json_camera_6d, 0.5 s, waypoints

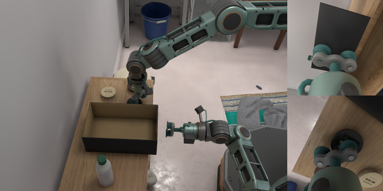R -20 11 1117, 1 67 75, -74 51 -45, 40. L 83 122 995, -100 -5 2, -2 66 75, 40. Camera 1419, 0 -66 -75
{"right": {"position": [-0.020, 0.011, 1.117], "rotation": [0.677, 0.544, -0.495, -0.736, 0.509, -0.447], "gripper": 0.040}, "left": {"position": [0.083, 0.122, 0.995], "rotation": [0.049, -0.746, 0.664, -0.018, 0.664, 0.747], "gripper": 0.040}}

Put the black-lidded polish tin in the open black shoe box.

{"right": {"position": [-0.022, 0.020, 1.131], "rotation": [0.682, 0.540, -0.494, -0.731, 0.514, -0.448], "gripper": 0.000}, "left": {"position": [0.051, 0.123, 0.995], "rotation": [0.060, -0.748, 0.661, -0.019, 0.661, 0.750], "gripper": 0.000}}
